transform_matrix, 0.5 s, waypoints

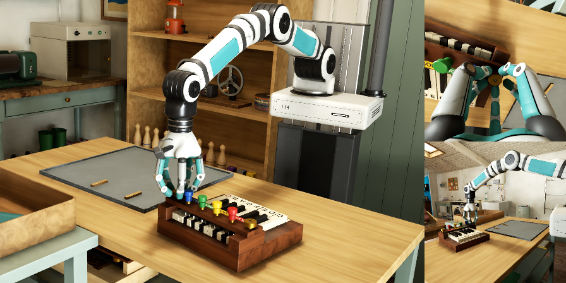R 764 -100 907, 0 1 -100, -78 -62 0, 32, tips 0 -24 147, 23 -7 147, 14 20 147, -14 20 147, -22 -7 146. Base. Camera 1791 503 1358, -86 -43 -26, -46 89 5
matrix: 0.624 -0.781 0.001 0.764 -0.781 -0.624 0.006 -0.100 -0.004 -0.004 -1.000 0.907; gripper: 0.032; thumb: 0.000 -0.024 0.147; index: 0.023 -0.007 0.147; middle: 0.014 0.020 0.147; ring: -0.014 0.020 0.147; little: -0.022 -0.007 0.146
base: 0.000 0.000 0.000

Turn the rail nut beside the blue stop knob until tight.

matrix: 0.624 -0.781 0.001 0.764 -0.781 -0.624 -0.007 -0.100 0.006 0.003 -1.000 0.906; gripper: 0.008; thumb: 0.000 -0.019 0.147; index: 0.016 -0.005 0.146; middle: 0.010 0.013 0.147; ring: -0.011 0.014 0.147; little: -0.020 -0.006 0.146
